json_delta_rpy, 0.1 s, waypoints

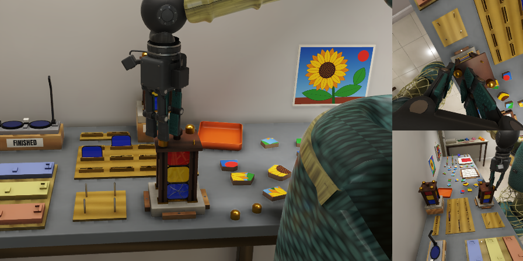R 523 260 994, 0 0 -100, 72 -70 0, 24. Base. Camera -481 383 1426, 90 -17 -40, -17 -98 3

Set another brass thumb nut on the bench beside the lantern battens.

{"arm": {"position": {"x": 0.4, "y": -1.0, "z": -18.6}, "rotation": {"roll": 0.0, "pitch": 0.0, "yaw": -8.4}}, "base": {"forward": 0.7, "left": 0.0, "turn_left": 0.0}}
